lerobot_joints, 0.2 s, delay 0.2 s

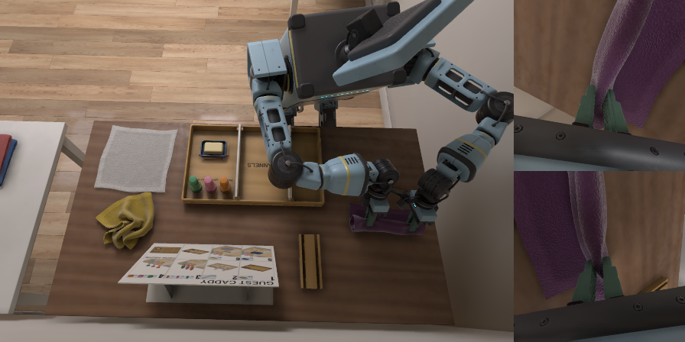R joints 117 6 -94 91 58 -90 8, 561 28 63, 49 -10 -87, 85 -17 50, 11. L joints 129 37 -106 99 76 -64 -35, 604 164 66, 38 -7 -92, -90 19 -39, 13. Torso joints 371. Base. Camera 764 -419 1157, -38 8 -92, 18 98 1
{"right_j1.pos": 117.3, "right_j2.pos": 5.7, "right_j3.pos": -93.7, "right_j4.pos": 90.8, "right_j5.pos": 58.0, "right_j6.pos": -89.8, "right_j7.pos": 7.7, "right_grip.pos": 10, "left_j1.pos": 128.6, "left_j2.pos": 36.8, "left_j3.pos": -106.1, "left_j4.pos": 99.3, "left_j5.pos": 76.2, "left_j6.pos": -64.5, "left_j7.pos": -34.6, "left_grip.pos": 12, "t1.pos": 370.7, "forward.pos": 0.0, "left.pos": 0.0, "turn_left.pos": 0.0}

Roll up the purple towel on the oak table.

{"right_j1.pos": 118.1, "right_j2.pos": 4.1, "right_j3.pos": -100.5, "right_j4.pos": 94.7, "right_j5.pos": 44.8, "right_j6.pos": -91.2, "right_j7.pos": 15.5, "right_grip.pos": 6, "left_j1.pos": 126.2, "left_j2.pos": 40.7, "left_j3.pos": -107.1, "left_j4.pos": 106.4, "left_j5.pos": 56.9, "left_j6.pos": -58.1, "left_j7.pos": -23.0, "left_grip.pos": 7, "t1.pos": 370.8, "forward.pos": 0.2, "left.pos": 0.1, "turn_left.pos": 0.0}
